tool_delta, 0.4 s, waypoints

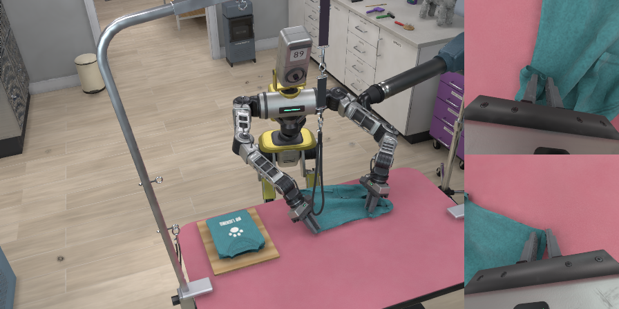R 223 1272 1296, 53 76 -38, -58 0 -81, 19. L 452 1268 1394, -22 95 -20, -31 12 94, 18. Base. Camera 2189, -4 57 82, 100 8 0

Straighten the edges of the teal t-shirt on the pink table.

R499500502499500499486 L500507500500500500485 B500500500
